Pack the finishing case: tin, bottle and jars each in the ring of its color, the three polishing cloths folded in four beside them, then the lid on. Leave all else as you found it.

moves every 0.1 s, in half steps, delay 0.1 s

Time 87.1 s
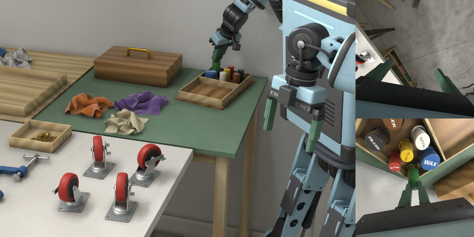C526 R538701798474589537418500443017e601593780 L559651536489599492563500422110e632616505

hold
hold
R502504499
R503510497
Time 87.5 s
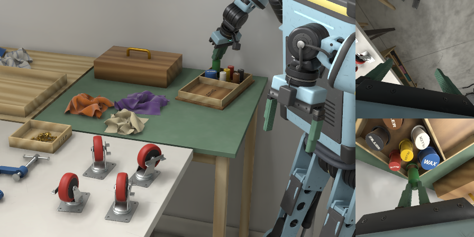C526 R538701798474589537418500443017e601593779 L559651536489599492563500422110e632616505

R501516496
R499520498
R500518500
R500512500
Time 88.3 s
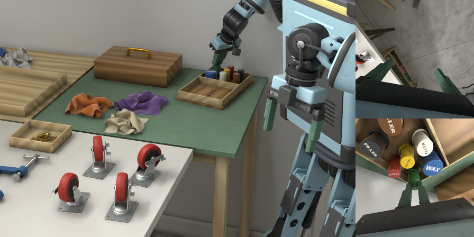C526 R538706797474589537418500443017e601597781 L559651536489599492563500422110e632616505

R500500500500500500515
R500500500500500500511
hold
hold
hold
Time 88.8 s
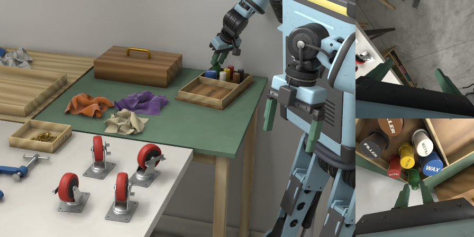C526 R538706797474589537418500443028e601597781 L559651536489599492563500422110e632616505

hold
R503478497
R504456493500500500504
R501438479498496499500
R492434465497488497510
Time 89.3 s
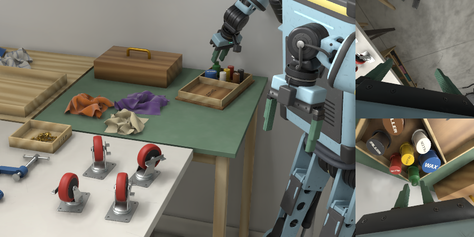C526 R539701796474589538418500443032e602593779 L559651536489599492563500422110e632616505

R478452448498480494500
R466476435496472493509
R461488432495470491500
R459488432495470491509e458488499
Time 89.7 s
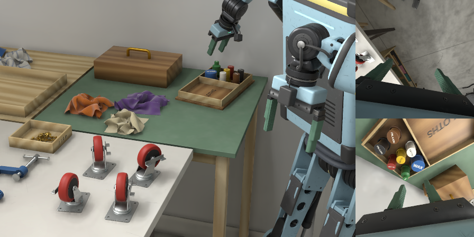C526 R534691785473591532427502432051e599582775 L559651535489599492563500422110e632616505

R460488430495470491500
R460488430495470491509
R461488432495470491500
R461488432495470491509
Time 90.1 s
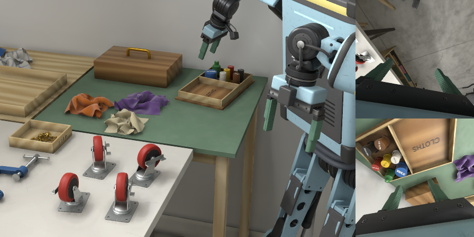C526 R525688770473594522444504417069e589579775 L559651536489599492563500422110e631616505

R461490432495468491500
R461490432494468491510
R461488432494470493500
R461486432496470493509
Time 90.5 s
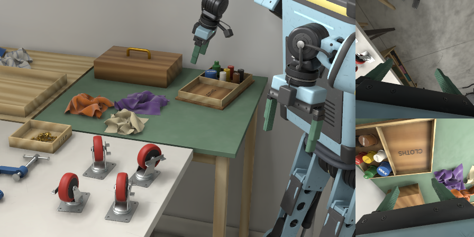C526 R517685755476596513466504406088e578579775 L559651536489599492563500422110e631616505

R463488431495470491500
R463488431495470491509
R461488432495470491500
R464488435495470491504
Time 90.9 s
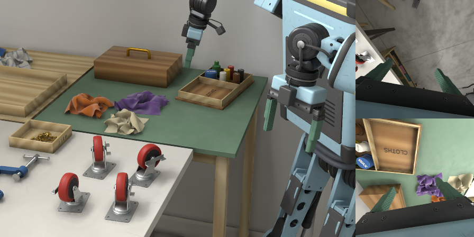C526 R508683739481598505489503401106e568584776 L559651536489599492563500422110e631616505

R472490450496476493500
R480494466497484497500
R489498482
hold
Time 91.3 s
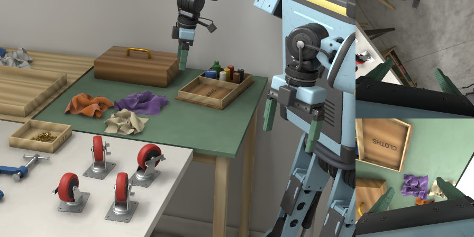C526 R502681728486599499507500400110e559592777 L559651536489599492563500422110e631616505

R500500500500500500500
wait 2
R499500498
R499500496 B500500498
R496500495500498500500 B500500497
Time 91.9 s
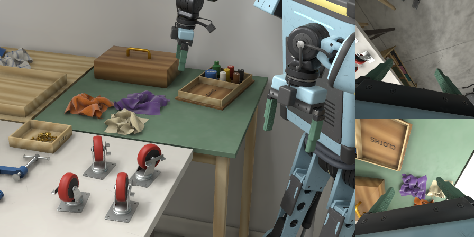C526 R501681727486599499507500400110e559593777 L559651536489599492563500422110e631616505

R494500493 B500500496
R494500493500498500500 B500500495
R494500491500498500500 B500500494
R491500488500496500500 B500500493
